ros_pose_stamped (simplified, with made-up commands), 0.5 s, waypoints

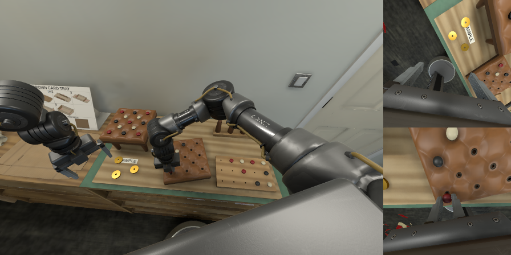R 426 6 102, 0 0 -100, -15 -99 0, 22. L 440 271 284, 0 0 -100, 48 -88 0, 110. Base. Head -16 49. Camera 125 -21 746, 63 -18 -75, -27 -96 0
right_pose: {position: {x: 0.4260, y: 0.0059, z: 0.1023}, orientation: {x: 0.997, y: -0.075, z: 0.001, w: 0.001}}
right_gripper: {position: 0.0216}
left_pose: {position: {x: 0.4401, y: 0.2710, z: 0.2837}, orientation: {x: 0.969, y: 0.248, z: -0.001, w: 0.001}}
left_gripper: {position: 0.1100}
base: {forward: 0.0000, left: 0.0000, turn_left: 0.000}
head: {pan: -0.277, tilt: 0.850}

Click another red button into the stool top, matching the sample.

right_pose: {position: {x: 0.4258, y: 0.0062, z: 0.0899}, orientation: {x: 0.997, y: -0.075, z: 0.002, w: 0.001}}
right_gripper: {position: 0.0000}
left_pose: {position: {x: 0.4402, y: 0.2710, z: 0.2836}, orientation: {x: 0.969, y: 0.248, z: -0.001, w: 0.001}}
base: {forward: 0.0001, left: 0.0000, turn_left: 0.000}
